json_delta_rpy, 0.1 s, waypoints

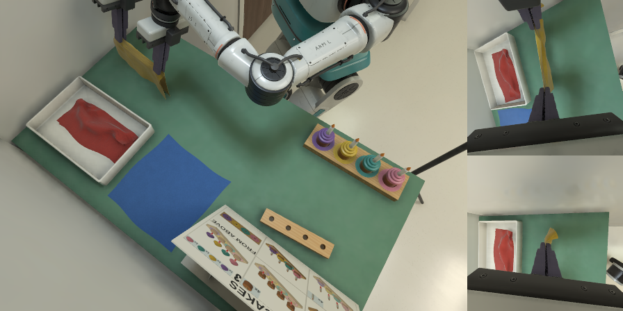R 627 -109 917, 32 1 -95, -85 -43 -30, 2. L 550 44 914, 32 1 -95, -85 -43 -30, 2. Base. Camera 546 617 1590, -14 -34 -93, -93 36 0

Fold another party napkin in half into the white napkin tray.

{"right": {"position": {"x": 6.5, "y": 2.9, "z": 25.0}, "rotation": {"roll": 1.2, "pitch": -2.1, "yaw": -0.5}, "grip": 0.04}, "left": {"position": {"x": 6.5, "y": 2.9, "z": 25.0}, "rotation": {"roll": 1.1, "pitch": -2.3, "yaw": -1.0}, "grip": 0.04}, "base": {"forward": -0.2, "left": 0.0, "turn_left": 0.0}}
